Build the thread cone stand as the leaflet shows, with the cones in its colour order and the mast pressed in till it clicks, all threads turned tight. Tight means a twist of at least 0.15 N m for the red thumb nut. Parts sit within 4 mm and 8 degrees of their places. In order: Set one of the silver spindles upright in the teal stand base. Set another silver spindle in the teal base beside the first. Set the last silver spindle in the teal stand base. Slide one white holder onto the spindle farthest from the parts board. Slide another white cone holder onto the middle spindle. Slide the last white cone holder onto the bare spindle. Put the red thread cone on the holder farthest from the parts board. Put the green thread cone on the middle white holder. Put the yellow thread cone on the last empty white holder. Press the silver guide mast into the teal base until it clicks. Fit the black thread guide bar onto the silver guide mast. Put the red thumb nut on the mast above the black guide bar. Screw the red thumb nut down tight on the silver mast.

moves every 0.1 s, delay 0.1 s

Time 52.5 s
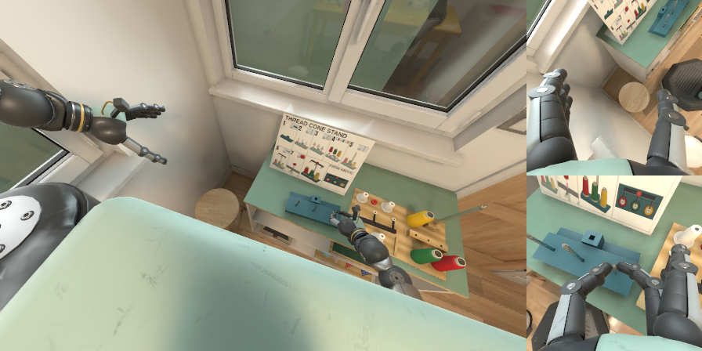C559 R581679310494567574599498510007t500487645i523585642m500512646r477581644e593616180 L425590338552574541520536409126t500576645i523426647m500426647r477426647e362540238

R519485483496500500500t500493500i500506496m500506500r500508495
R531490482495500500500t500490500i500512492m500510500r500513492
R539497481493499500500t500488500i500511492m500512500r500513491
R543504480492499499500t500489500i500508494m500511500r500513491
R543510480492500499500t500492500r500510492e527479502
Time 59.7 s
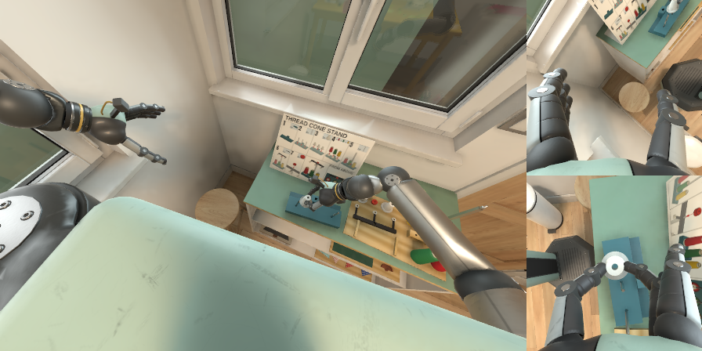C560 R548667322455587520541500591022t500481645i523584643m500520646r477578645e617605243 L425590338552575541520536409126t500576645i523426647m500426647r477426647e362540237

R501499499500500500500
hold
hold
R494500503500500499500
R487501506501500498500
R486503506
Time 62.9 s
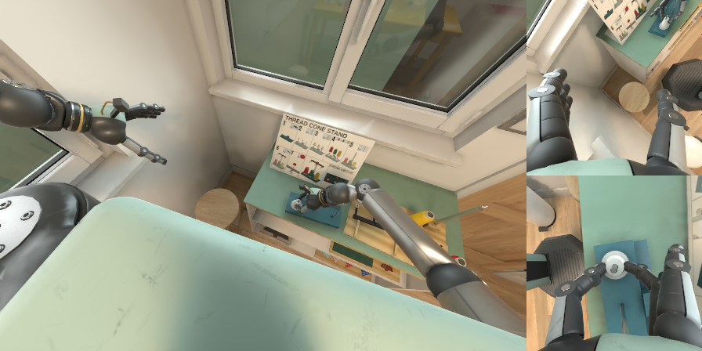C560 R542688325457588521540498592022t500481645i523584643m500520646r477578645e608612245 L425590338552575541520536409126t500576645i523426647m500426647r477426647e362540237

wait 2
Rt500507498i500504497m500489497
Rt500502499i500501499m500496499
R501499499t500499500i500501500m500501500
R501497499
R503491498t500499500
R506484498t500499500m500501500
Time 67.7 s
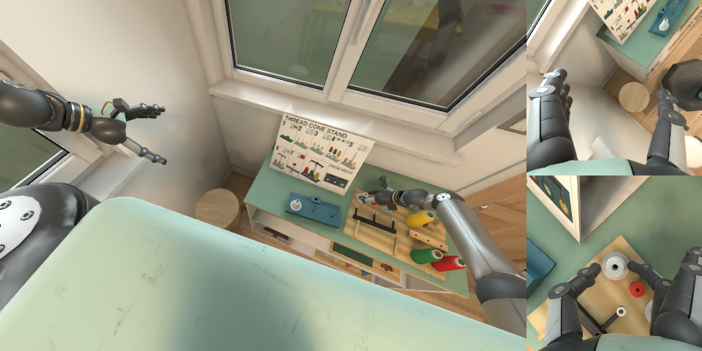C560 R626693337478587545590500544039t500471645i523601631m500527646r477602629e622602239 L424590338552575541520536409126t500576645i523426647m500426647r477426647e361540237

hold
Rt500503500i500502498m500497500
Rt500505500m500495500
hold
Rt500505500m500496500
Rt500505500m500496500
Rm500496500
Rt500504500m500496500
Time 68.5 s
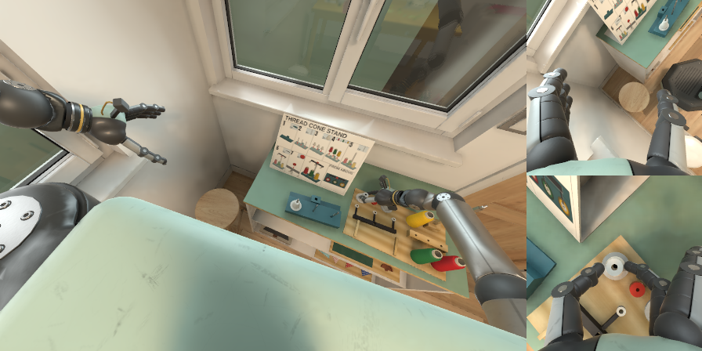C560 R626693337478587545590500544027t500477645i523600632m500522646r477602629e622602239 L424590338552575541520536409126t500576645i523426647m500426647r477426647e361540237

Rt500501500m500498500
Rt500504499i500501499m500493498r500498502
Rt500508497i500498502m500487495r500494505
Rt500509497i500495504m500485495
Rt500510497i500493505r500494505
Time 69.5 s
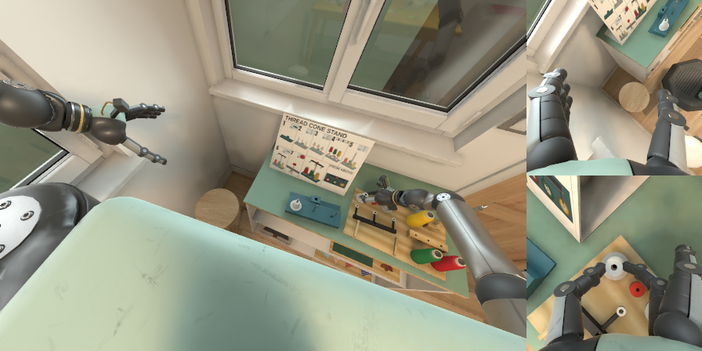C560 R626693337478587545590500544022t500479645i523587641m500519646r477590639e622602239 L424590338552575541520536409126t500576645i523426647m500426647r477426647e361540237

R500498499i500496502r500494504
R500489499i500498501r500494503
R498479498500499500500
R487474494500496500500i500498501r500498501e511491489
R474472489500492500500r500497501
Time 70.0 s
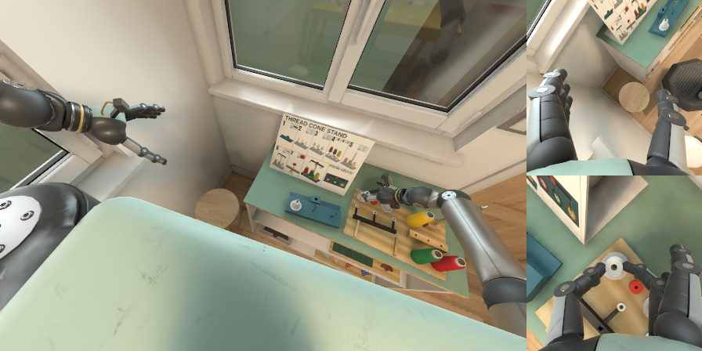C560 R625687337477587545589500545022t500479645i523584643m500519646r477581644e623600237 L424590338552575541520536409126t500576645i523426647m500426647r477426647e361540237

R465471486500489500500
R460469484500487500500
R457470483500486500500
R456472483500486501500
R455474483500485501500
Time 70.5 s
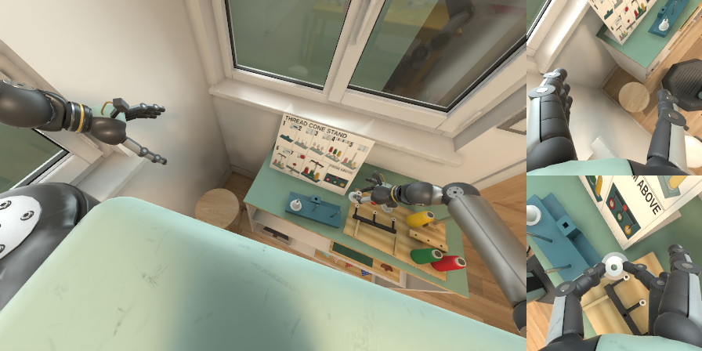C560 R604672329469587539577499564022t500480645i523582644m500519646r477578645e628596229 L424590338552574541520536409126t500576645i523426647m500426647r477426647e361540237

R455477483500485501500
R454484483500485501500
R455492483500485500500
R460499485500487500500
R468504488500490501500
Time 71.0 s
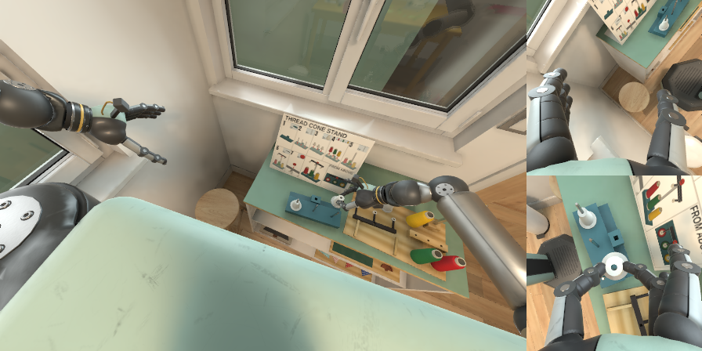C560 R579663320459587529556499583022t500480645i523582644m500519646r477578645e628596229 L424590338552575541520536409126t500576645i523426647m500426647r477426647e361540237

R478506491500493501500
R487504494500496500500
R494501497500498500500
R499500498
hold
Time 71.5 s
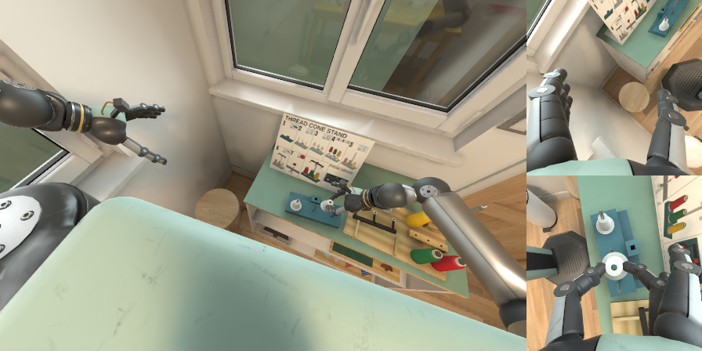C560 R570665317456587524548500588022t500480645i523582644m500519646r477578645e626599230 L425590338552575541520536409126t500576645i523426647m500426647r477426647e361540237

hold
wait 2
R493500501
R485500503499500499500
R481500504
R482501505500500499500
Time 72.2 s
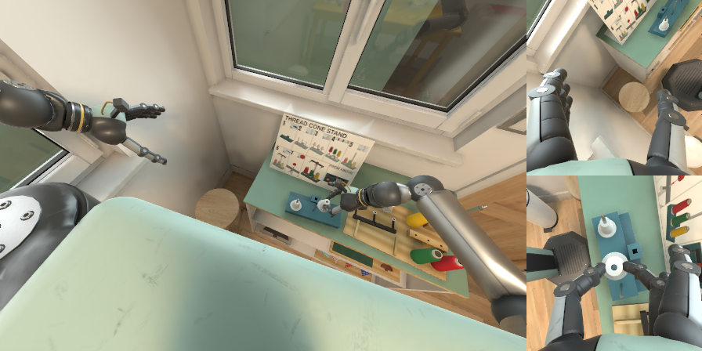C560 R566666318457587524548500588022t500480645i523582644m500519646r477578645e625600232 L424590338552575541520536409126t500576645i523426647m500426647r477426647e361540237

R488504503
R495506501
R498507499
R500509499
R501512499
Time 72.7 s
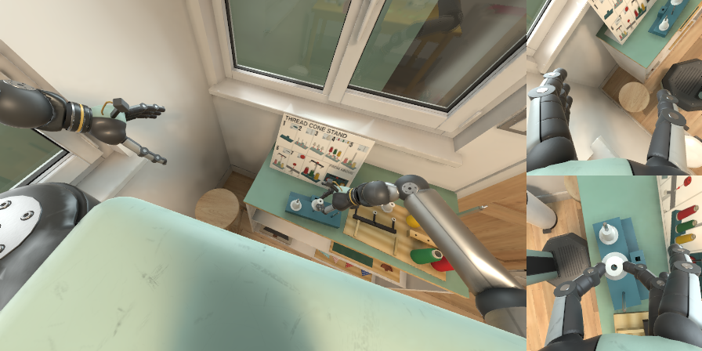C560 R561669319457587524548500588022t500480645i523582644m500519646r477578645e622603235 L425590338552575541520536409126t500576645i523426647m500426647r477426647e362540237

R500516499
R500521499
R501524498
R501525499
R501525499
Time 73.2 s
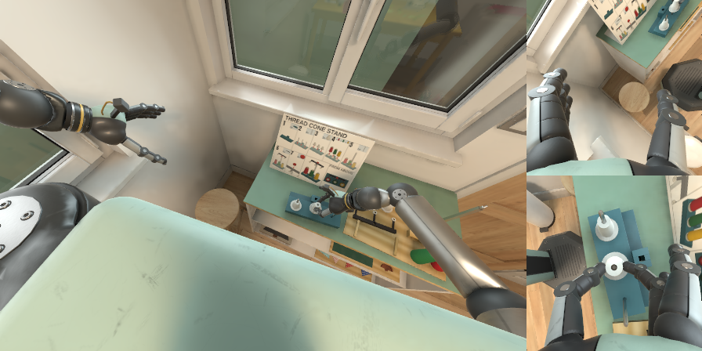C560 R562680319457587523548500588022t500480645i523582644m500519646r477578645e619606234 L425590338552575541520536409126t500576645i523426647m500426647r477426647e362540237

R501521499
R501514499e498501501
R500507498
hold
hold
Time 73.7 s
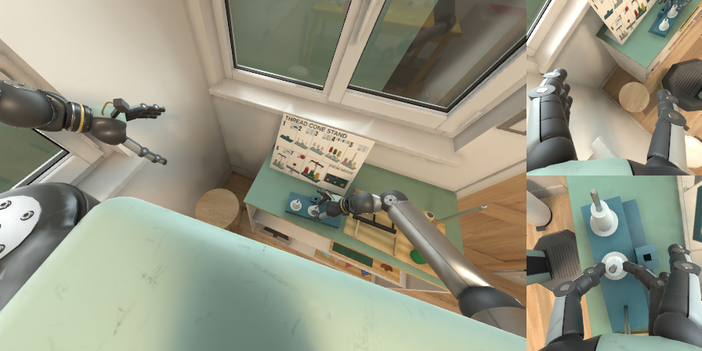C560 R562688319457587524548500588022t500480645i523582644m500519646r477578645e617608234 L425590338552574541520536409126t500576645i523426647m500426647r477426647e362540237

hold
Rt500505499m500493498
Rt500501500m500499500
Rt500499500m500501500
R501499499
R503492498t500499500m500501500
R505484496500501500500t500498500
R509478494501505501500t500494500i500501499m500505500r500502499
R513477491501509502500t500493500i500511493m500506500r500512493
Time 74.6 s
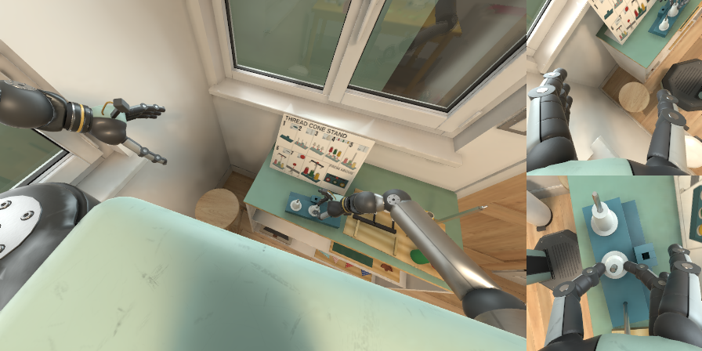C560 R563685318458587524549500587026t500478645i523582644m500521647r477578645e618607233 L425590338552575541520536409126t500576645i523426647m500426647r477426647e362540237

R515480490502513502500i500513492r500517491
R515484490503517503500i500513491r500516490
R515487490503518503500i500512491r500513491
R516488491503517503500i500509493r500509493
R517489493503517502500
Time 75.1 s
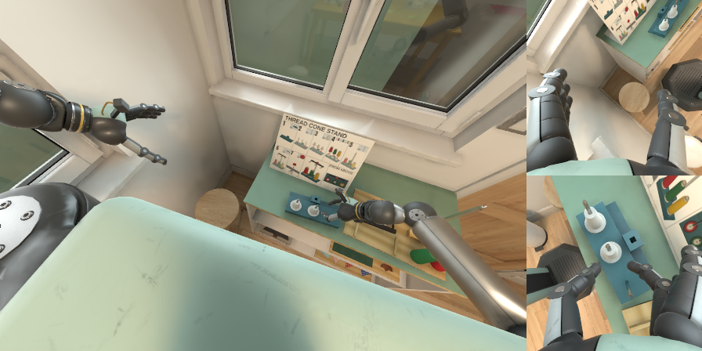C559 R571675314463584540572499569039t500471645i523598633m500527647r477598633e625601215 L425590338553574541520536409126t500576645i523426647m500426647r477426647e361540238

R518491494503518502500
R520492495504518502500i500501499r500501499
R521493496504518501500
R522494497504518501500e504489481
R522495498504518500500
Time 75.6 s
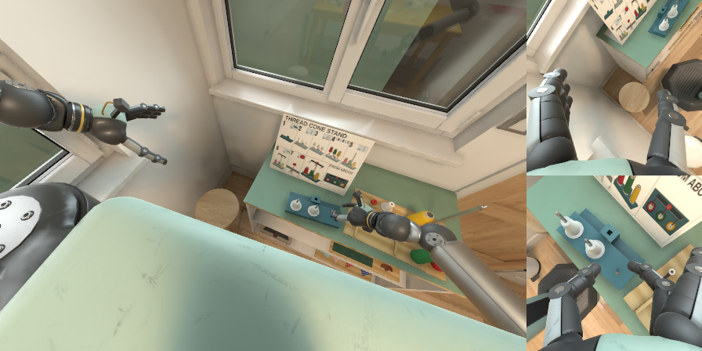C559 R581670312475581554590498544039t500471645i523602630m500527647r477602630e627597204 L425590338552574541520536409126t500576645i523426647m500426647r477426647e361540238

R523495498504518500500r500502498
R523495499504517500500
R523495500505518500500
R524496500505518500500
R524497500504518500500
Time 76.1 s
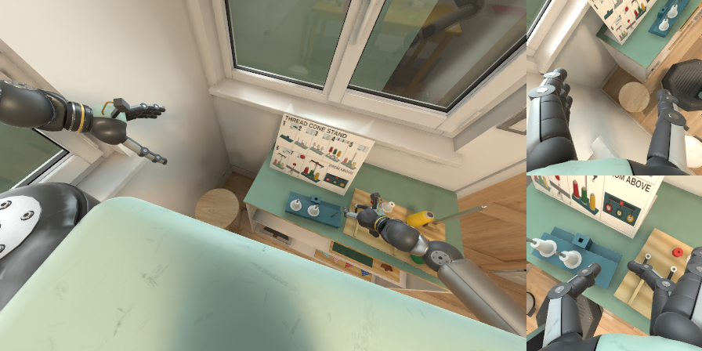C559 R594668312495576565599497512039t500471645i523602629m500527647r477601631e627594196 L425590338552575541520536409126t500576645i523426647m500426647r477426647e361540238

R525497501504518500500
R525498502504517500500
R526501502504518499500e492509497
R527502503504518499500
R527504503504518499500
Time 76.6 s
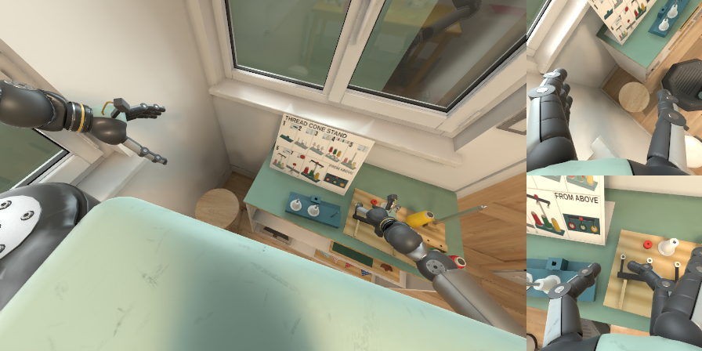C559 R608667313517571568597497478039t500471645i523602629m500527647r477601631e624596192 L425590338552575541520536409126t500576645i523426647m500426647r477426647e361540238

R528505504504518498500
R529507505504518498500
R530509506504518498500
R530511507504518498500e486521516
R531513508503518498500e487520521
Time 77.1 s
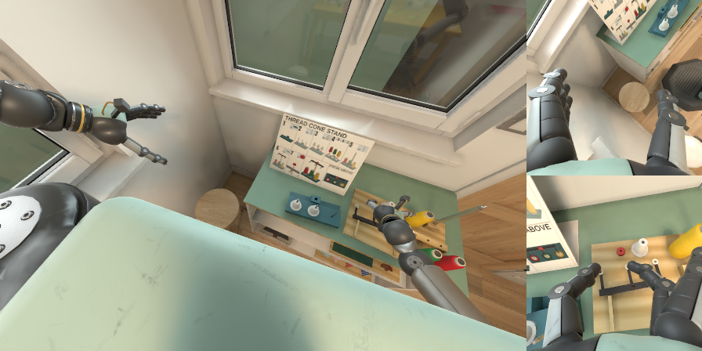C559 R625670316541566563585498447039t500471645i523602629m500527647r477601631e616606195 L425590338552575541520536409126t500576645i523426647m500426647r477426647e361540238

R532515508503518498500e485520525
R531517509503517498500e484519528
R530518509503516498500e485517530
R526516508502514498500
R520513506502511498500
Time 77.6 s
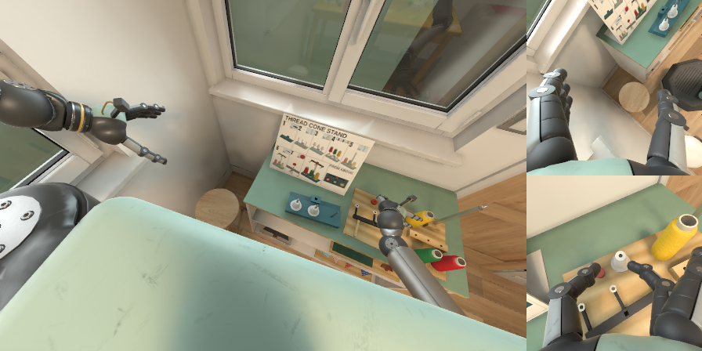C559 R642679321562561550563499422039t500471645i523602629m500527647r477601631e608616208 L425590338552575541520536409126t500576645i523426647m500426647r477426647e361540238

R514509504502508498500
R509505502501505499500
R505502501
hold
hold
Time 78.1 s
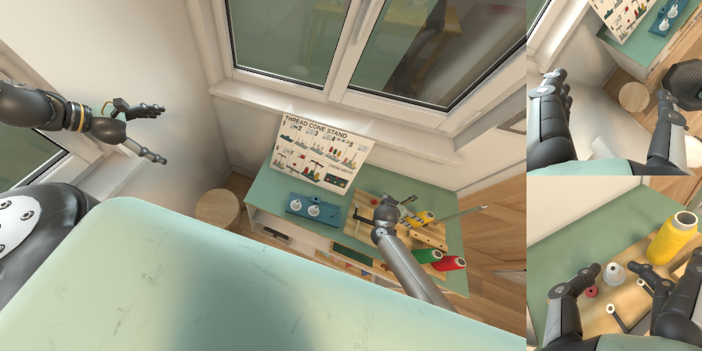C560 R650683323570558542552500415039t500471645i523602629m500527647r477601631e604620217 L425590338552575541520536409126t500576645i523426647m500426647r477426647e362540237

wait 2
R500507501
R501515502
R502518503
R503517502500501500500
R503514501
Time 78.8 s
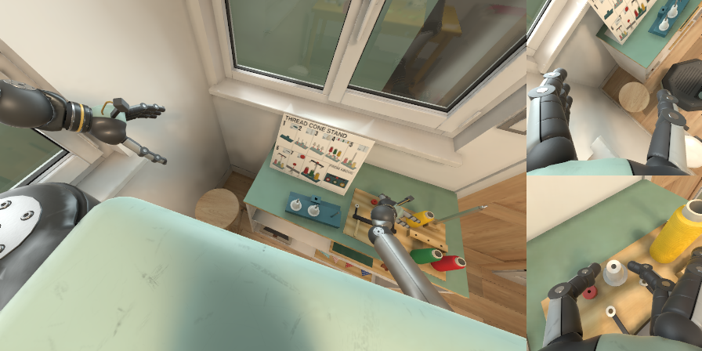C560 R650689325570558542552500415039t500471645i523602629m500527647r477601631e602621219 L425590338552575541520536409126t500576645i523426647m500426647r477426647e361540238

R502510501e499500506
hold
R501500499
hold
hold
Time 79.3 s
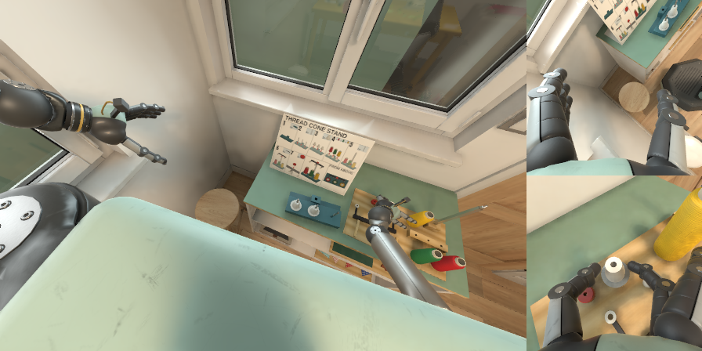C560 R651693325570558542552500414039t500471645i523602629m500527647r477601631e601622222 L425590338552575541520536409126t500576645i523426647m500426647r477426647e362540237

Rt500504500m500496500r500502498
Rt500505500m500495500
Rt500505500m500495500
Rt500505500m500495500
Rt500505500m500495500
Rt500505500m500495500
Rt500505500m500495500
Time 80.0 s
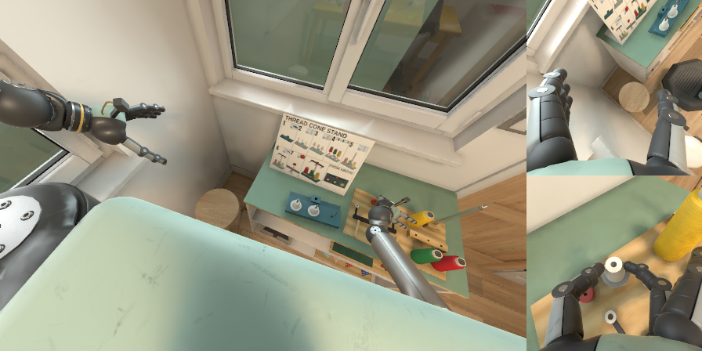C560 R651693325570558542552500414026t500477645i523602629m500521647r477600631e601622222 L425590338552575541520536409126t500576645i523426647m500426647r477426647e362540238

Rt500502499m500497499
Rt500505498i500497502m500492497r500501499
Rt500508497i500494505m500486495r500497502
Rt500509496i500494505m500485494r500494505
Rt500510497i500494505r500493505
Ri500494505r500495504
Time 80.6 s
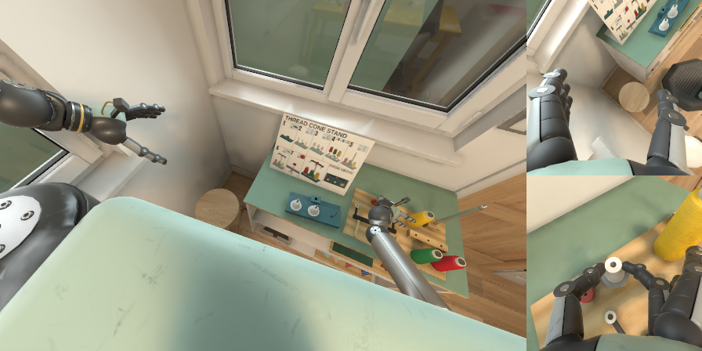C560 R651693325570558542552500414021t500479645i523597634m500518646r477594636e601622222 L425590338552575541520536409126t500576645i523426647m500426647r477426647e361540237

Ri500493505m500486495r500496503
Ri500493504r500495503
Ri500493504r500497502
Ri500493504
R501498499i500493504r500498501
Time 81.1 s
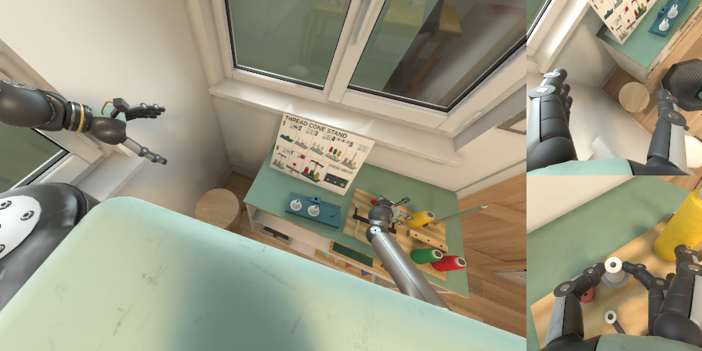C560 R651693325570558542552500414021t500479645i523587640m500518646r477588640e601622222 L425590338552575541520536409126t500576645i523426647m500426647r477426647e361540238

R501491499i500493504r500498501
R499482499500499500500
R489477497500496500500i500496502r500497501
R477475495500493500500
R467476494500490500500r500497502e511492478
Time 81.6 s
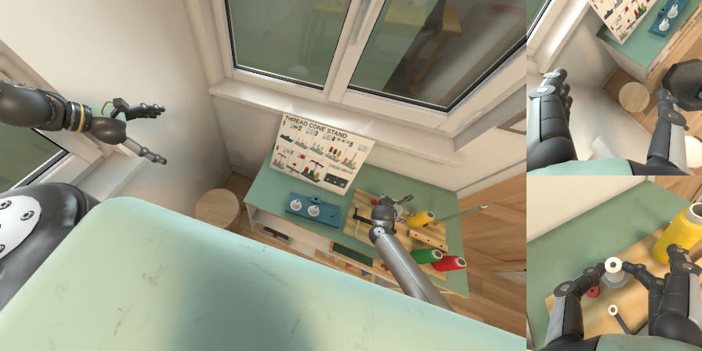C560 R646684324567558546557500418021t500479645i523579645m500518646r477584642e604620216 L424590338552575541520536409126t500576645i523426647m500426647r477426647e361540237

R461477494500488500500i500498500r500495502e512490478
R456481493501486500500e510491479
R454485493501485500500r500498501e507493480
R453488493500485500500r500498501e505494483
R452489493500485500500e504494486
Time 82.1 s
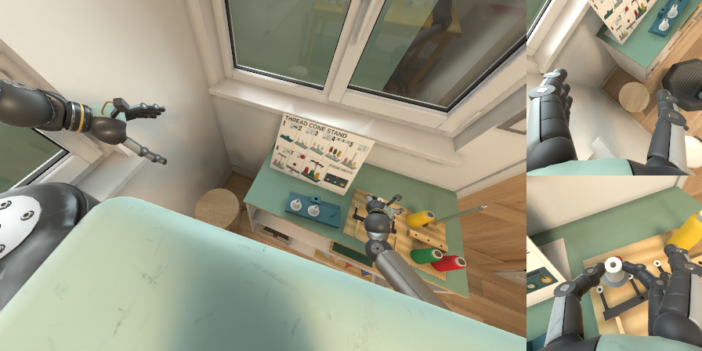C559 R624675322555558560574500433021t500479645i523577645m500518646r477580644e608616206 L425590338552574541520536409126t500576645i523426647m500426647r477426647e362540238

R452489492501485500500e504494487
R453489493501485500500e503495489
R456489493500485500500e503495491
R460488493500487500500e502496493
R465490494501489500500e501497495
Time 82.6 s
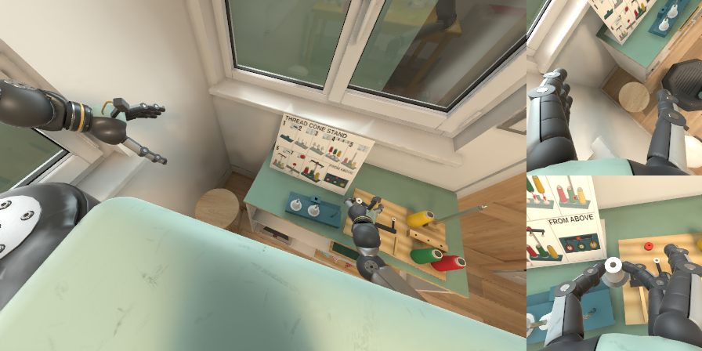C559 R598669318536558573590500456021t500479645i523577645m500518646r477578645e610613200 L425590338552575541520536409126t500576645i523426647m500426647r477426647e362540238

R473491496501491500500
R482494497500494500500
R489496498500496500500
R494498498
hold
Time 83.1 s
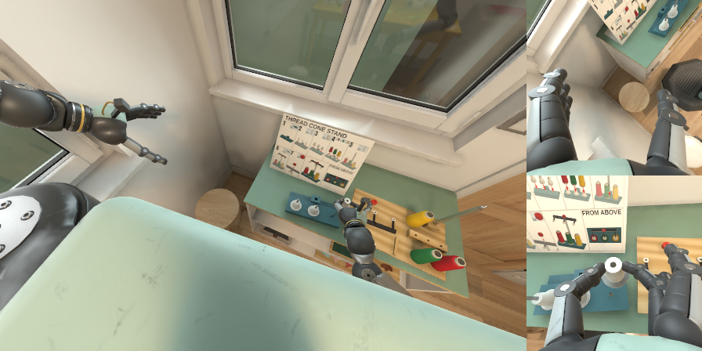C559 R586666317527558577595500468021t500479645i523577645m500518646r477578645e610613198 L425590338552574541520536409126t500576645i523426647m500426647r477426647e362540238

R500499499
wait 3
R497500493501500500500
R493501486502500500500
R490501482503500500500
R490502483503500500500
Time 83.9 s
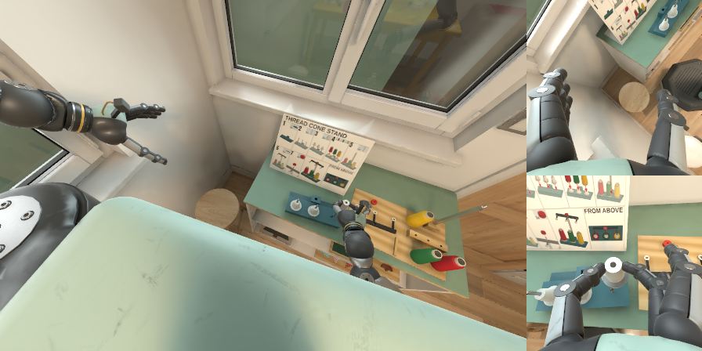C560 R584666314526557578595500468021t500479645i523577645m500518646r477578645e609613196 L425590338552575541520536409126t500576645i523426647m500426647r477426647e361540238

R493505488
R497507494
R499508498
R500509499
R500512500
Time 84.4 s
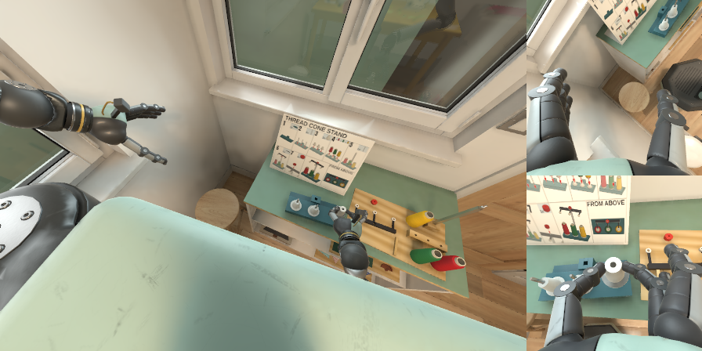C559 R581669309526555579595501468021t500479645i523577645m500518646r477578645e607614192 L425590338552574541520536409126t500576645i523426647m500426647r477426647e362540238

R500516500e499503504
R500521501
R500525502
R499526502
R499524501
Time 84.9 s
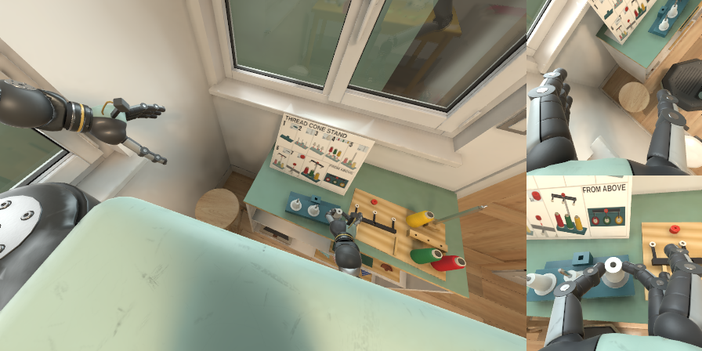C559 R581679310526555579595501468021t500479645i523577645m500518646r477578645e604616194 L425590338552575541520536409126t500576645i523426647m500426647r477426647e362540238

R499520501
R500515500
R500507500
hold
hold
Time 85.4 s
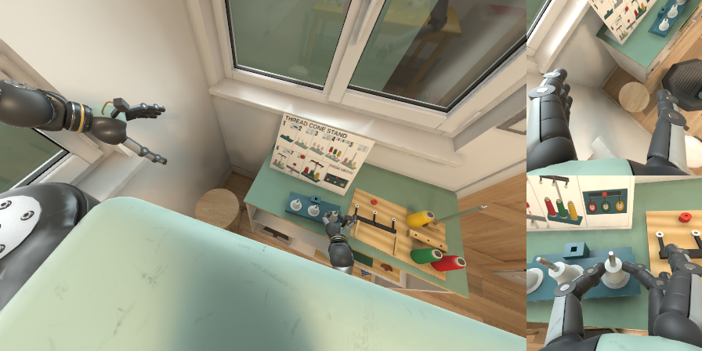C559 R580689311526555579595501468021t500479645i523577645m500518646r477578645e600619196 L425590338552574541520536409126t500576645i523426647m500426647r477426647e362540238

hold
Rt500519492i500504499m500475489r500503498e496501496
R501501499t500528486m500461478e485504488
Rt500530484i500502499m500458475r500501499e476506482
R501501498i500499501e471507480
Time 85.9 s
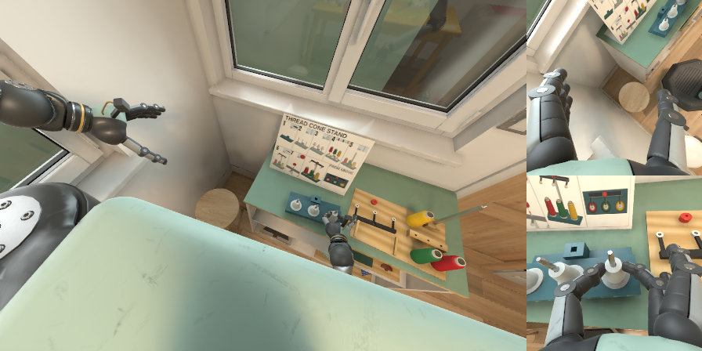C559 R580689311526555579595501468020t500480644i523580644m500517646r477580644e597620194 L425590338552574541520536409126t500576645i523426647m500426647r477426647e362540238

Ri500498501m500459475r500498501e469507481
R502501498i500498501e466506482
Re464505484
R502502497e463504487
R502502497e461503489
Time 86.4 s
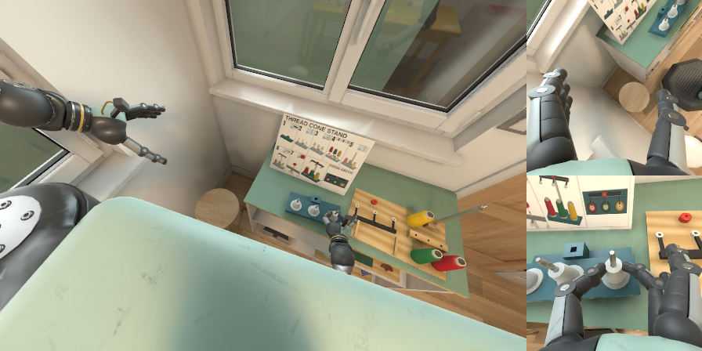C559 R580688311526555580595501468019t500481644i523578645m500517646r477579645e580623185 L425590338552574541520536409126t500576645i523426647m500426647r477426647e362540238

Re460503492
R502502497e459502495
Re458501498
R503502496e457500501
Re458499504
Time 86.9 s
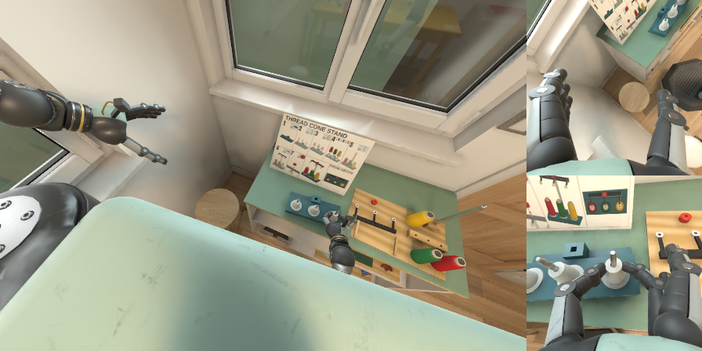C559 R580688312526554580595502468019t500481644i523578645m500517646r477578645e559625181 L425590338552574541520536409126t500576645i523426647m500426647r477426647e362540238

R503503496e458499507
Rt500520492m500471486e464498508
R503502496t500505499m500492498
Rt500499500m500500501
R503501497m500501500
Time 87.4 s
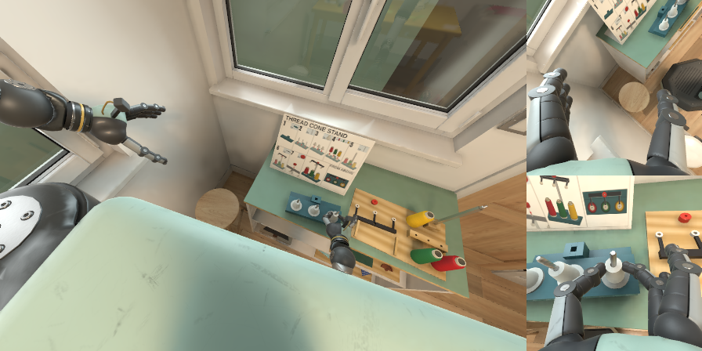C559 R580688311526554580595502469020t500480644i523578645m500518646r477578645e541624184 L425590338553574541520536409126t500576645i523426647m500426647r477426647e362540238

R502499497t500500499
R501492495t500501499m500501499
R501484492500500499500t500498499m500504499
R504477486500498499500t500493500i500510495m500509500r500510495
R510473479500495500500t500489501i500516491m500512501r500514492
